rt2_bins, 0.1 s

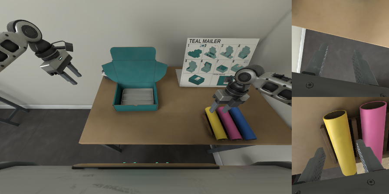R 340 -370 90, -18 0 -98, 0 -100 0, 56. L 462 344 193, -1 -21 -98, -100 -1 1, 44. Base. Head 0 55. Camera 112 0 535, 57 0 -82, 0 -100 0

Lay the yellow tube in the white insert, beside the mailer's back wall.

0 127 128 120 128 128 128 125 128 128 128 128 128 128 153 128 128 128 128 128
